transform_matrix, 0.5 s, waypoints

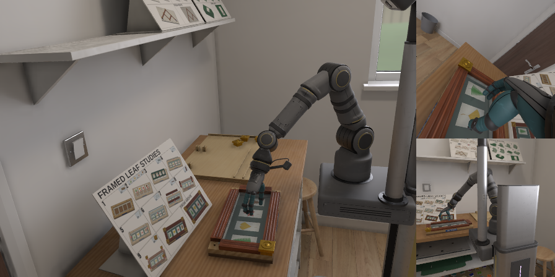R 366 344 92, 0 1 -100, 34 94 1, 54, tips 13 6 105, 18 72 105, 3 73 105. Base. Camera 169 1269 702, 32 -88 -36, -95 -32 -7
matrix: -0.941 0.339 0.002 0.366 0.339 0.941 0.006 0.344 0.000 0.006 -1.000 0.092; gripper: 0.054; thumb: 0.013 0.006 0.105; index: 0.018 0.072 0.105; middle: 0.003 0.073 0.105
base: 0.000 0.000 0.000

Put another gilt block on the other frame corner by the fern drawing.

matrix: -0.591 0.807 -0.002 0.448 0.807 0.591 -0.003 0.153 -0.002 -0.004 -1.000 0.098
